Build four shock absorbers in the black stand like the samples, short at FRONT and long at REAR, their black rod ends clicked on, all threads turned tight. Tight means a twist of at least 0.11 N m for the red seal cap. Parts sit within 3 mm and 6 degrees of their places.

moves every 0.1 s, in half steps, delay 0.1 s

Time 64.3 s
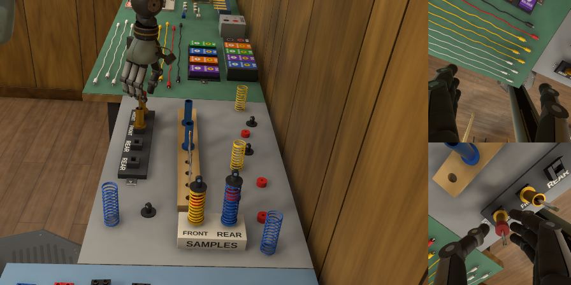C533 R467634510498600496461496408033t500474645i523524647m500525647r477524647e484516456 L446592588500600500537500407126t500576645i523426647m500426647r477426647e380502617

R498498496500390500500
R496498496500390500500
R494498496502390500500
R496498496502394500500e483476515
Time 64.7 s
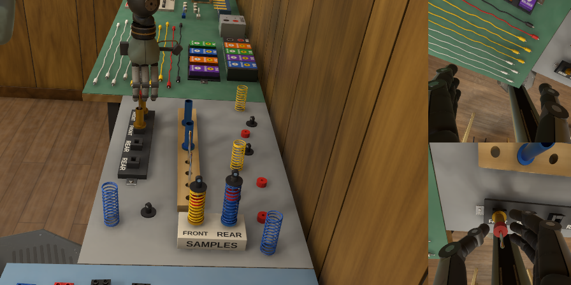C533 R466634510502600496541495409033t500474645i523524647m500525647r477524647e480511460 L446592588500600500537500407126t500576645i523426647m500426647r477426647e380502617

R498500496502412500500
R498500496500434500500
R498498496500462500500
hold
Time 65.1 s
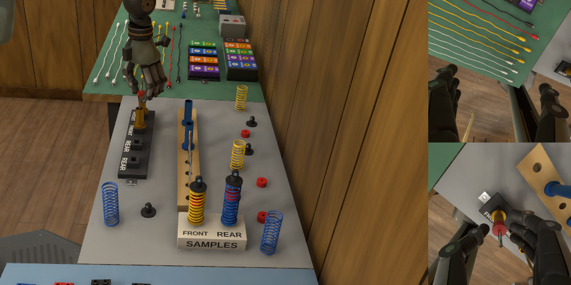C533 R466634510504600497583495445033t500474645i523524646m500525647r477524647e478508462 L446592588500600500537500407126t500576645i523426647m500426647r477426647e380502617

hold
hold
R498498496500496500500t500504500i500497500m500496500r500496500
R498498496500492500500t500505500i500493500m500493500r500495500
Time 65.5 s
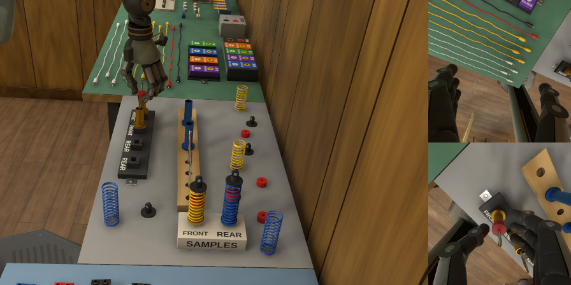C533 R466634509504600497587495450032t500475645i523524646m500524647r477523647e478507462 L446592588500600500537500407126t500576645i523426647m500426647r477426647e380502617

Rt500505500i500495500m500495500r500495500
R498500496t500505500i500495500m500495500r500495500
Rt500505500i500495500m500495500r500495500
Rt500505500m500495500r500495500
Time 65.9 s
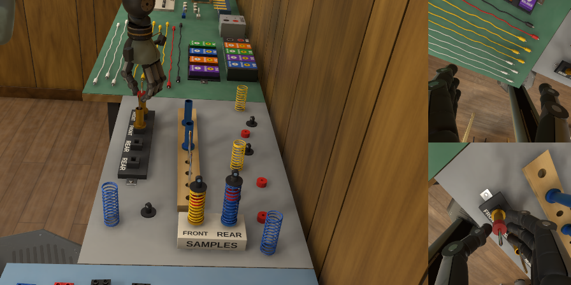C533 R466634509504600497588495452022t500479645i523518647m500519647r477518647e478507462 L446592588500600500537500407126t500576645i523426647m500426647r477426647e380502617

R498500498t500506498i500498499m500497499r500498499
Rt500512495i500497498m500493497r500496498
R496500498t500516493i500494497m500490496r500494497
R496500500502508500500t500514494i500495498m500489496r500495498
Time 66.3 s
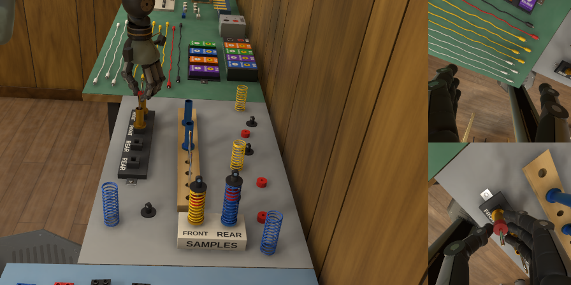C533 R466634509504600497588495452019t500483644i523514645m500520647r477514645e478507462 L446592588500600500537500407126t500576645i523426647m500426647r477426647e380502617

R498500500500546500500t500513495i500495499m500485495r500495499
R500498500500588500500t500511496m500483495e512518493
R502498500500608500500
R502500498500612500500t500511496i500498500m500482494r500498500
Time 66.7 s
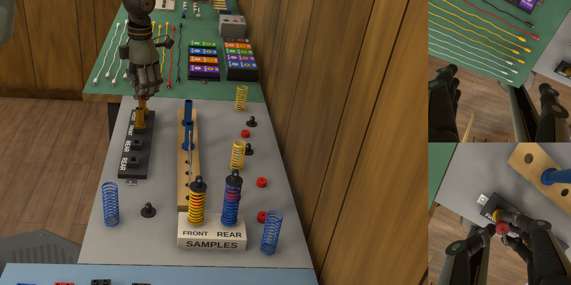C533 R466634510503600497559496419018t500486643i523509644m500521648r477508644e479509461 L446592588500600500537500407126t500576645i523426647m500426647r477426647e380502617

R502500498500612500500m500481494
R502500498500614500500e515526483
R502500498498612500500
R502498496498612500500t500509496m500485495
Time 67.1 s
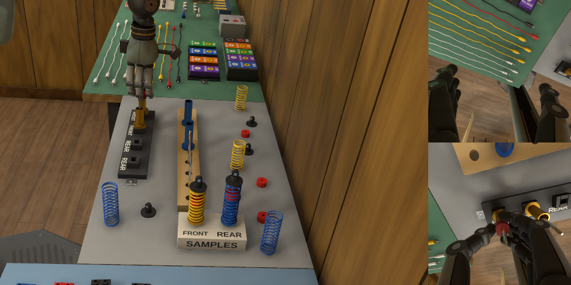C533 R466634510499600496469495405017t500486644i523507644m500521648r477507644e484516457 L446592588500600500537500407126t500576645i523426647m500426647r477426647e380502617

R500500496500612500500t500508497i500501500r500501500
R502500496500612500500t500507498i500502501m500486496r500502501e515526475
R502500494500614500500t500506498
R498500494500612500500m500484495
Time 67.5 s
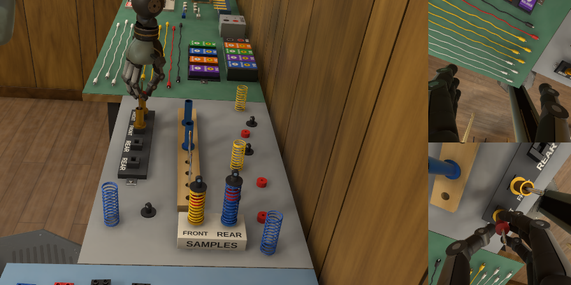C533 R467634509496600498408495461018t500485644i523508644m500521648r477508645e487522451 L446592588500600500537500407126t500576645i523426647m500426647r477426647e380502617

R498498496498612500500t500506498m500487496r500501500e511522477
R498500496498612500500t500505498i500501500r500502500
R498500496500612500500t500504499i500502501m500488497
R498500494500612500500t500503499m500489497r500502501e507524482
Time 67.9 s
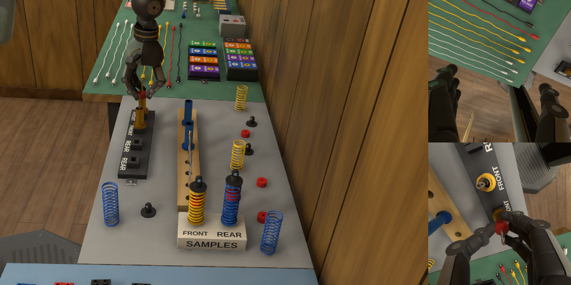C533 R466634509496600502409495542018t500484645i523509645m500520648r477510645e489528446 L446592588500600500537500407126t500576645i523426647m500426647r477426647e380502617

R498500494498612500500t500506498i500501500m500486495r500501500
R496500496498612500500
R496500498500612500500t500505498m500487496e504520494
R496500498500612500500t500507498m500487496r500499500
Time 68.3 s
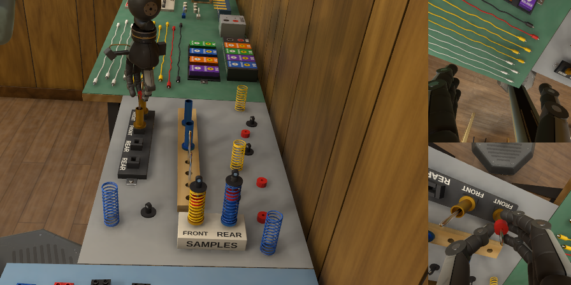C533 R466634508498600504460496592018t500484645i523510645m500520647r477510645e490531444 L446592588500600500537500407126t500576645i523426647m500426647r477426647e380502617

R496500498500614500500t500509497i500499500m500486496
R496500498500610500500t500511496i500498499m500485495r500498499e502516504
R498500498500592500500
R496500500498568500500t500509497i500499500m500486496r500499500
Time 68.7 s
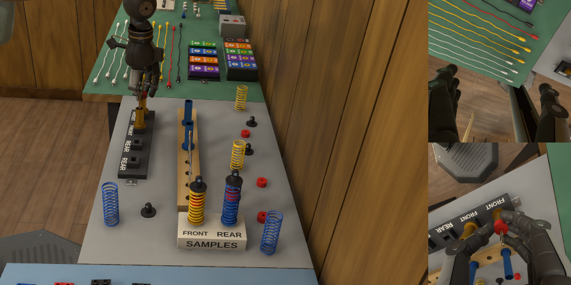C533 R466634508502600504540495592018t500484645i523509644m500519647r477509644e491535443 L446592588500600500537500407126t500576645i523426647m500426647r477426647e380502617

R498500500500538500500t500508497
Ri500501501
Rt500507498m500488496r500501501
R498500498500500500500t500506498
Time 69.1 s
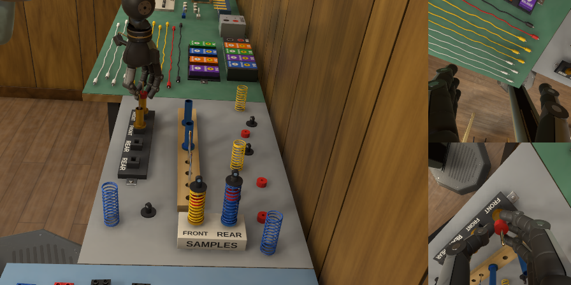C533 R465634509503600504561496579018t500484645i523509645m500520648r477509645e491536444 L446592588500600500537500407126t500576645i523426647m500426647r477426647e380502617

Rt500504498i500502500m500489496r500502500
Rt500504499m500490497
Rt500503499m500493498r500501500
Rt500502499i500499500m500498499
R500502498t500501500i500499500m500501500r500499500
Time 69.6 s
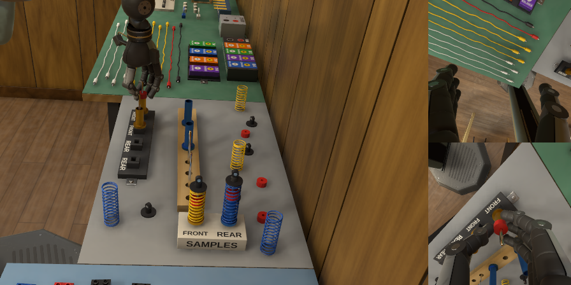C533 R465634509503600503561496579019t500483645i523511645m500519648r477511645e491536444 L446592588500600500537500407126t500576645i523426647m500426647r477426647e380502617

Rt500500499m500501500r500500501
R498498498500498500500t500499500i500501500m500501500r500501500
R498498498500492500500i500502500m500501500
R500498496500480500500t500497500i500504500m500503500r500503500
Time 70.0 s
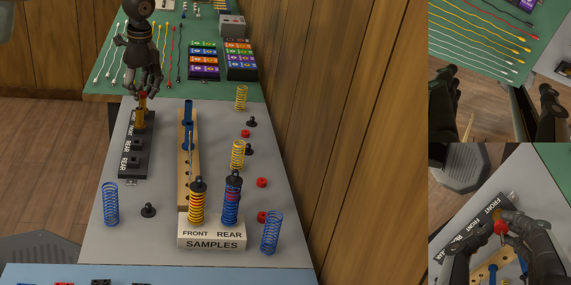C533 R465634509502600503560496580022t500482645i523510645m500522648r477511645e491536445 L446592588500600500537500407126t500576645i523426647m500426647r477426647e380502617

R500498496500444500500t500493500i500509501m500506500r500509501
R500498496502408500500t500492500i500511501m500505499r500511501e498482494
R502500496502392500500t500494500i500510501m500502499r500510501
R502498496502390500500t500497500i500506501m500499499
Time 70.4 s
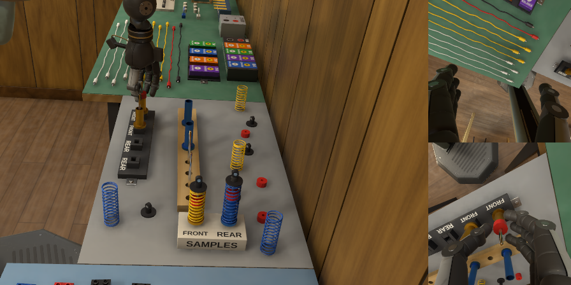C533 R466634508500600504514496599033t500476645i523519646m500526647r477519646e491533443 L446592588500600500537500407126t500576645i523426647m500426647r477426647e380502617

R502498496500388500500m500498500e498482500
R502498498500386500500m500498500
R502500500502388500500i500501500
R500500500502388500500e495478512
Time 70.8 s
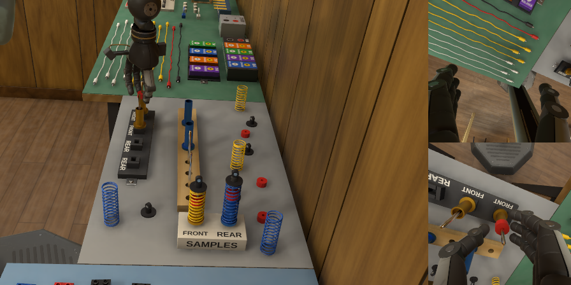C533 R466634508497600503436496577033t500474645i523523647m500525647r477523647e490530444 L446592588500600500537500407126t500576645i523426647m500426647r477426647e380502617

R500500498502386500500
R500498500502388498500
R498498500500388498500e491476524
R498498500500386500500
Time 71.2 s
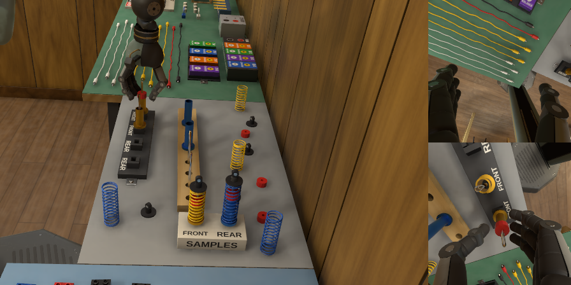C533 R466635509496600500400496504032t500474645i523524646m500524647r477523647e488525448 L446592588500600500537500407126t500576645i523426647m500426647r477426647e380502617

R498498500500388500500e487474529
R498498500502392500500
R496498500502408500500
R496500498500432500500
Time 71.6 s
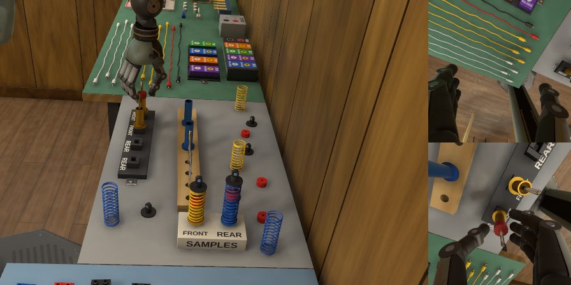C533 R466634509497600497423496437032t500474645i523524646m500524647r477523647e486520452 L446592588500600500537500407126t500576645i523426647m500426647r477426647e380502617

R498500498500462500500e493488512
hold
R500498496500498500500
hold
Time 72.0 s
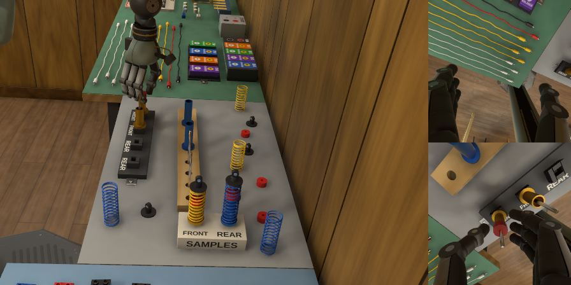C533 R466634509498600496447495415032t500474645i523524646m500524647r477523647e485518455 L446592588500600500537500407126t500576645i523426647m500426647r477426647e380502617

hold
R496498498502498500500t500502500i500499500m500498500r500498500
R494498498502496500500t500505500i500495500m500494500r500495500
Ri500492500
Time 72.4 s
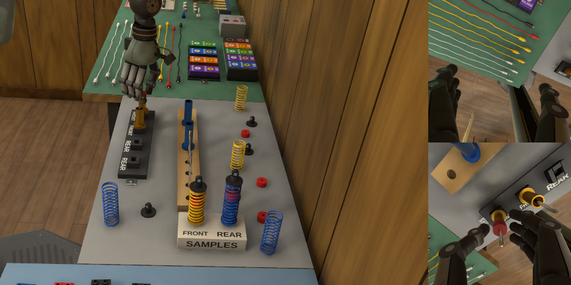C533 R466634509498600496448496414029t500476645i523523646m500523647r477522647e485518455 L446592588500600500537500407126t500576645i523426647m500426647r477426647e380502617

R496500498t500505500i500495500m500494500r500495500
Rt500505500i500495500m500494500r500495500
Rt500505500i500496500r500495500
R500500498t500504499i500499500m500498499r500499500
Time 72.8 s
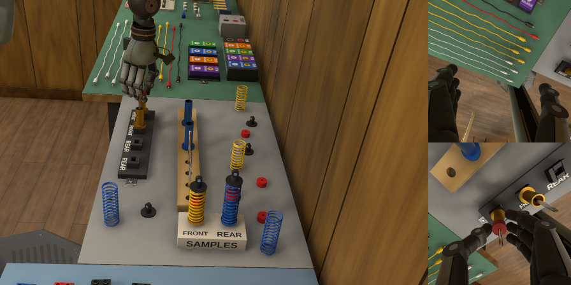C533 R465634509498600496449496414021t500480645i523517647m500518647r477517647e485518455 L446592588500600500537500407126t500576645i523426647m500426647r477426647e380502617

Rt500510496i500496498m500494497r500497498
R500500498t500515493i500494497m500490496r500495497
R500500500500508500500t500515493m500489496r500494497
R500498498500548500500t500514494i500494498m500486495r500495498
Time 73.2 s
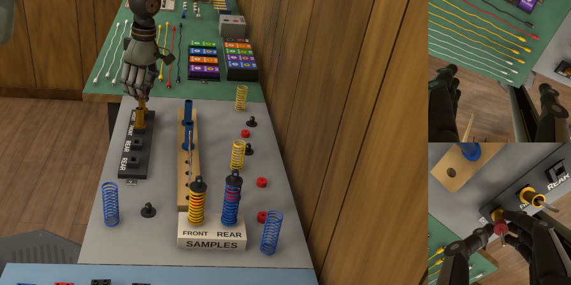C533 R466635509498600496447496416018t500485643i523511644m500520647r477511644e485518455 L446592588500600500537500407126t500576645i523426647m500426647r477426647e380502617

R502498496500590500500t500511496m500484495
R502498494498610500500i500498500r500498500e513526477
R500500496498614500500
R500500496500616500500m500483494
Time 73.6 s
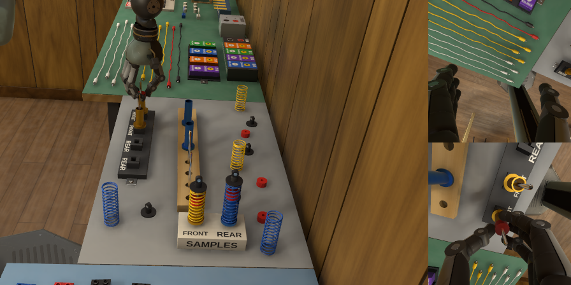C533 R466635509496600498403495474018t500485643i523508644m500521647r477508644e488524450 L446592588500600500537500407126t500576645i523426647m500426647r477426647e380502617

R498500494500618500500e511526475
R498498494500616500500
R498498496498614500500
R498500496498614500500e506524490
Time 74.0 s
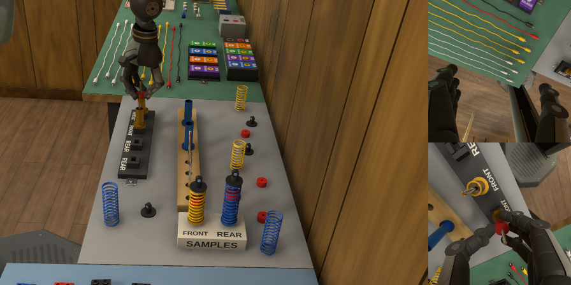C533 R466635509496600502418495557018t500485643i523508644m500521647r477508644e490529445 L446592588500600500537500407126t500576645i523426647m500426647r477426647e380502617

R496500496500616500500
R496500496500616500500e504518492
R496498498498616500500
R496498498498618500500
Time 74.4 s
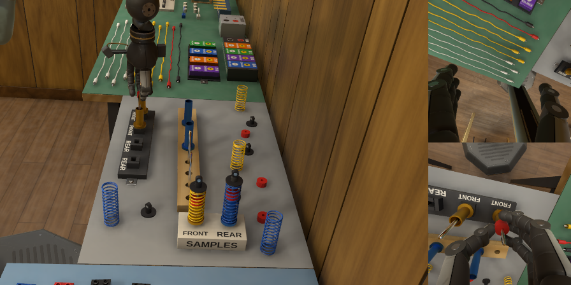C533 R466635508499600504480496598018t500485643i523508644m500521647r477508644e490532443 L446592588500600500537500407126t500576645i523426647m500426647r477426647e380502617

R494500498500612500500t500511496i500499500m500482494r500499500e502520504
R496500498500592500500
R496500498500570500500
R498500498500540500500
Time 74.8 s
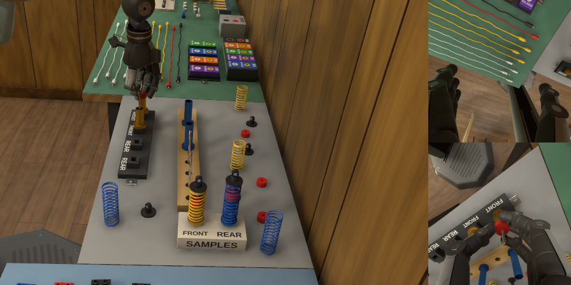C533 R465635509502600504552496585018t500485644i523507644m500521647r477507644e491536444 L446592588500600500537500407126t500576645i523426647m500426647r477426647e380502617

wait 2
Rt500508497i500499500m500485496
Rt500503499i500499500m500495499
Rt500499500i500501500m500501500
Rr500501500
Rt500499500i500502500r500502500
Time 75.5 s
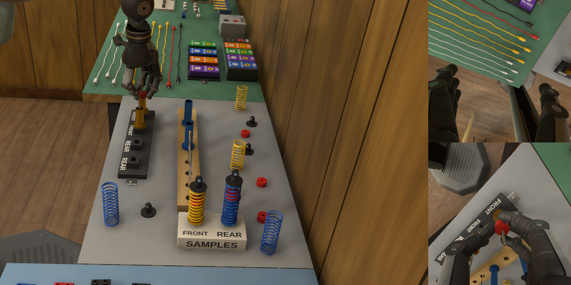C533 R465635509503600504562496579021t500484644i523508644m500523648r477508644e491537444 L446592588500600500537500407126t500576645i523426647m500426647r477426647e380502617

Rt500499500i500502500m500500499
Rt500497499i500504500m500502499r500504500
R498496498t500492500i500511501m500506499r500510501
R498482498t500487500i500516502m500509499r500515502
R500462498t500486501i500518503m500510500r500518503e496466496
R502440498t500489501i500515502r500515502e490432494
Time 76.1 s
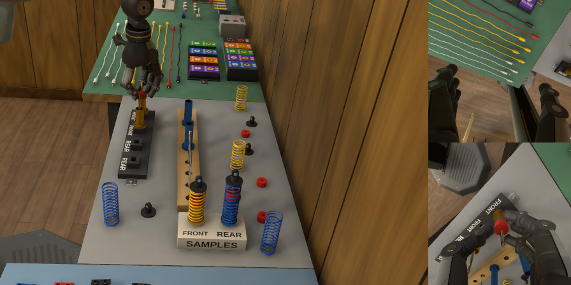C533 R465632509502600504562496579036t500475644i523519645m500529646r477519645e491534444 L446592588500600500537500407126t500576645i523426647m500426647r477426647e380502617

R508428496498496500500m500503500e487428489
R544442490498480500500e492450466
R585468484500462500500m500499500e498476450
R609492479500446500500r500502500e500492452
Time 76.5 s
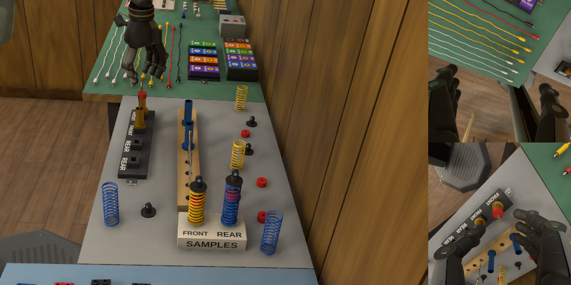C533 R471620508502600503553496585048t500467645i523531647m500533647r477531646e489522438 L445592588500600500537500407126t500576645i523426647m500426647r477426647e380502617

R617506479500436500500t500499500i500501500m500499500r500501500e500500464
R613514479502430500500e501504476
R605518481502428498500
R603524481500426498500
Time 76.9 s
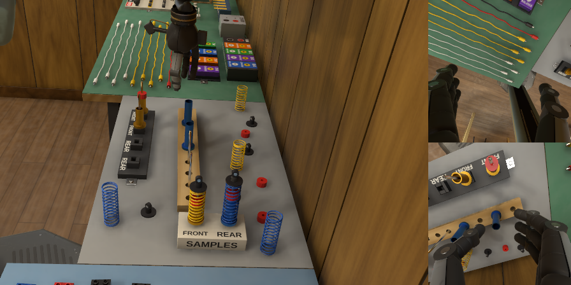C533 R493621504500600504515496599048t500467645i523532647m500533647r477532646e489522432 L446592588500600500537500407126t500576645i523426647m500426647r477426647e380502617

R601530481500424498500
R601538483502426498500
R599546483502430498500
R585552484500438498500
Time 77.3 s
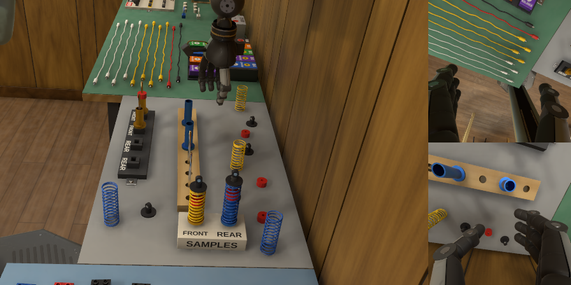C533 R518629500497600504456495589048t500467645i523532647m500533647r477532646e490526437 L446592588500600500537500407126t500576645i523426647m500426647r477426647e380502617

R571554487500448498500e508552540
R550552490500462498500e507558530
R530548493500474498500
R514538495500484498500
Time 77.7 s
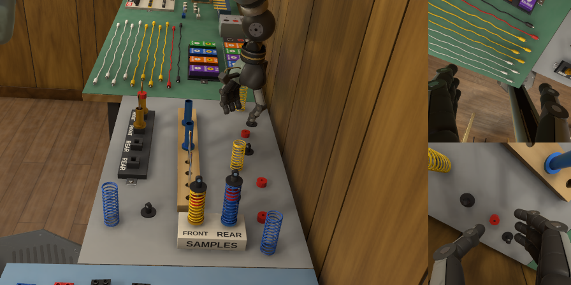C533 R532639497496600503430495571048t500467645i523532647m500533647r477532646e491534443 L446592588500600500537500407126t500576645i523426647m500426647r477426647e380502617

R504526498502490498500
R500514498e500522504
hold
R498498498500500500500
